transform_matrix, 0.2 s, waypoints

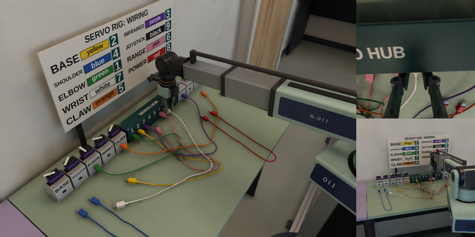R 229 -732 839, 0 -1 -100, -95 -32 0, 23. Base. Camera 752 72 1608, -44 -62 -65, -81 58 1
matrix: 0.319 -0.948 0.002 0.229 -0.948 -0.319 -0.006 -0.732 0.006 0.000 -1.000 0.839; gripper: 0.023
base: 0.000 0.000 0.000

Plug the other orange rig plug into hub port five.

matrix: 0.319 -0.948 0.002 0.229 -0.948 -0.319 -0.004 -0.732 0.004 0.000 -1.000 0.839; gripper: 0.030
